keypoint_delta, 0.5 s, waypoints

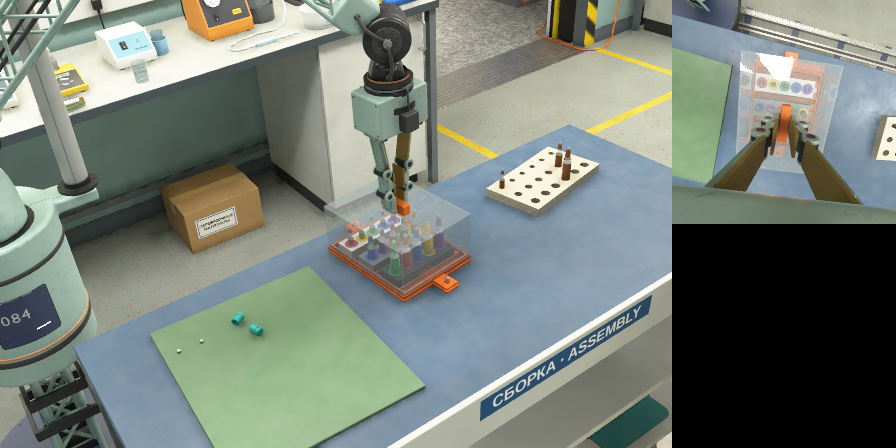R 46 784 1229, 0 100 0, 78 0 63, 17. Base. Camera 930, -5 56 83, 100 9 0

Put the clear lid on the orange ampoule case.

R501500499486499491511499511 B500501500
